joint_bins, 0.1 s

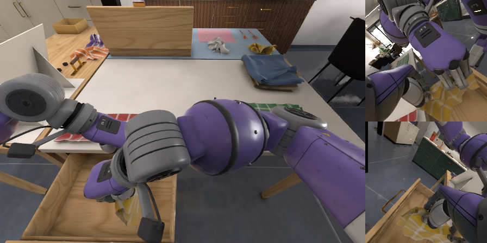R joints 94 12 -79 132 58 -77 24, 255 135 905, 1 0 -100, 0 100 0, 1, tips 16 42 122, 21 57 125, 4 57 124, -13 53 121. L joints 100 72 -76 133 101 -58 -35, 348 136 907, 1 0 -100, 0 100 0, 1, tips 16 -42 122, 21 -57 125, 4 -58 125, -13 -54 122. Torso joints 378. Base. Head 0 50. Camera 179 0 1253, 64 0 -77, 0 -100 0

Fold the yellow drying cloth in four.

126 121 125 119 124 130 127 0 128 128 128 128 128 128 128 128 128 128 128 128 124 134 128 125 132 129 116 0 128 128 128 128 128 128 128 128 128 128 128 128 128 128 128 128 128 128
